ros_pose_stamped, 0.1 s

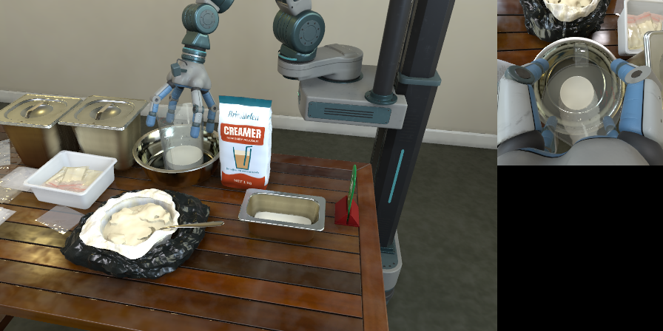R 450 401 123, 14 38 -91, 67 -72 -20, 145, tips 0 -82 157, 81 0 158, 0 82 158, -81 0 157. Camera 109 1252 612, 16 -81 -57, -98 -19 0
pose: {position: {x: 0.4498, y: 0.4011, z: 0.1234}, orientation: {x: -0.917, y: -0.341, z: -0.135, w: 0.158}}
gripper: {position: 0.1447}
thumb: {thumb_x: 0.0000, thumb_y: -0.0819, thumb_z: 0.1573}
index: {index_x: 0.0811, index_y: 0.0000, index_z: 0.1577}
middle: {middle_x: 0.0000, middle_y: 0.0818, middle_z: 0.1576}
ring: {ring_x: -0.0813, ring_y: 0.0000, ring_z: 0.1574}

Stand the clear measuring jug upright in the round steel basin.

pose: {position: {x: 0.4459, y: 0.3887, z: 0.1543}, orientation: {x: -0.917, y: -0.341, z: -0.135, w: 0.158}}
gripper: {position: 0.1444}
thumb: {thumb_x: 0.0000, thumb_y: -0.0821, thumb_z: 0.1573}
index: {index_x: 0.0817, index_y: 0.0000, index_z: 0.1578}
middle: {middle_x: 0.0000, middle_y: 0.0814, middle_z: 0.1577}
ring: {ring_x: -0.0817, ring_y: 0.0000, ring_z: 0.1574}
